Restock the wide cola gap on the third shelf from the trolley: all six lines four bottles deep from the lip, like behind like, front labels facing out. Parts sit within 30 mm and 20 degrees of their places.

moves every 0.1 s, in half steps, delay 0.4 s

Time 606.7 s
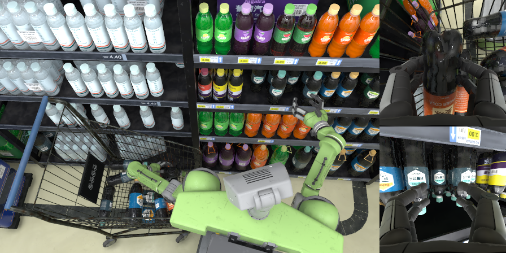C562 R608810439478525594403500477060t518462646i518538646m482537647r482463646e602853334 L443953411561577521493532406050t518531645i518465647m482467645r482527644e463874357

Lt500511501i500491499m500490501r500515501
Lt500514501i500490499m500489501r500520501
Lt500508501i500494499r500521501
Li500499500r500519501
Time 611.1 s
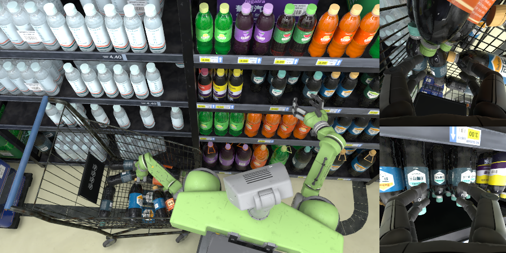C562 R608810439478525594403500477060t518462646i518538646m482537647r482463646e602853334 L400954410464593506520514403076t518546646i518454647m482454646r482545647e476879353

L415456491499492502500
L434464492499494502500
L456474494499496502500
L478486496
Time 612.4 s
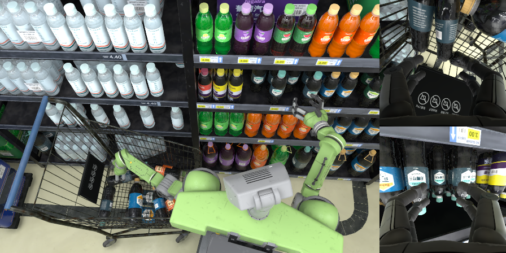C562 R608810439478525594403500477060t518462646i518538646m482537647r482463646e602853334 L371941408462593502528514405076t518546646i518454647m482454646r482545647e457869362

R501554498e499552498 L501554498e498548501
R502554499e499552498 L501554498e498548501
R501550496e499550498 L501550498e498546501
R501546496e500548500 L501544498e499546502
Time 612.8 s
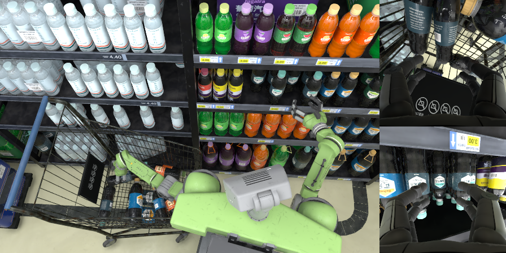C562 R608815439478525594403500477060t518462646i518538646m482537647r482463646e602857334 L372946408462593502528514405076t518546646i518454647m482454646r482545647e457873362

R501536496e501542504 L501534498e500546500
R502522499e502528507 L502520499e502538501
Re503510505
hold
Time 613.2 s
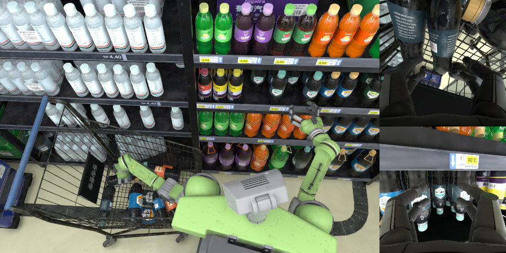C562 R608828439478525594403500477060t518462646i518538646m482537647r482463646e602870333 L371959408462593502528514405076t518546646i518454647m482454646r482545647e457885362

hold
hold
R501500496
L496508499
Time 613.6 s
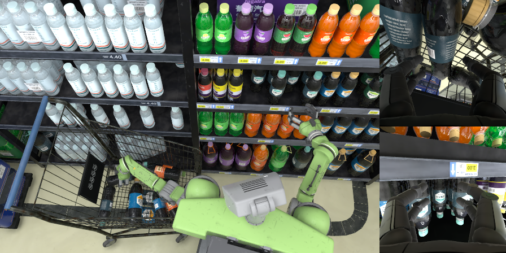C562 R608830439478525594403500477060t518462646i518538646m482537647r482463646e603874334 L372961408462593502528514405076t518546646i518454647m482454646r482545647e457890362

L492524498
L488536497
L486538498
L486534498
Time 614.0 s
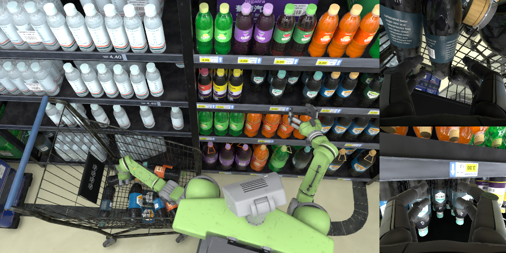C562 R608831439478525594403500477060t518462646i518538646m482537647r482463646e602874334 L372962408462593503528514405076t518546646i518454647m482454646r482545647e457890362

L490528499
L494518498
L498508499
hold
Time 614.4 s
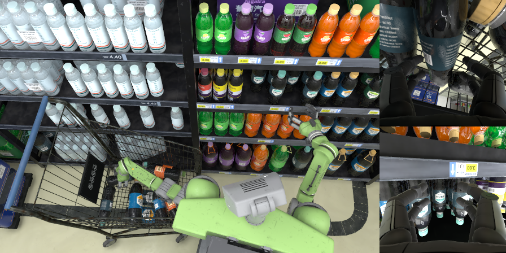C562 R608831439478525594403500477060t518462646i518538646m482537647r482463646e602874334 L369969408462593502528514405076t518546646i518454647m482454646r482545647e453888364

hold
hold
hold
L499498502500502500500t500494500i500505500m500506500r500495500
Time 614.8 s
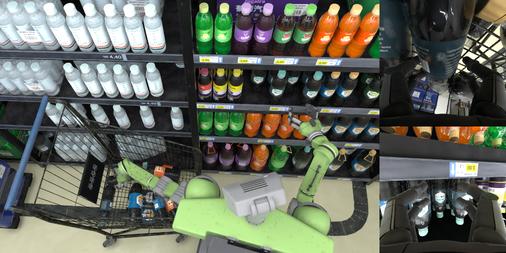C562 R608831439478525594403500477060t518462646i518538646m482537647r482463646e602874334 L367973408462593503528514405076t518546646i518455647m482454646r482545647e450885366

L497500503t500488500i500511500m500512500r500489500
L497498503t500488500i500512500m500512500r500488500
L499498502t500488500i500512500m500499500r500488500
L502498501t501500500i500501500m500502500r500498500
L501498502t500487497i500521495m500523496r500478495
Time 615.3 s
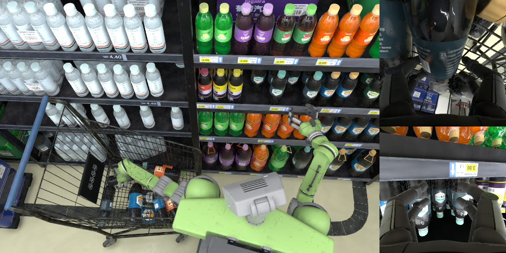C562 R608831439478525594403500477060t518462646i518538646m482537647r482463646e602874334 L367973408462593503527514405070t518543646i518457647m482457646r482543647e449885366

Lt500473491i500541485m500543486r500460485
L500498500t500463486i500552476m500553477r500448476
Li500550477
L501492498
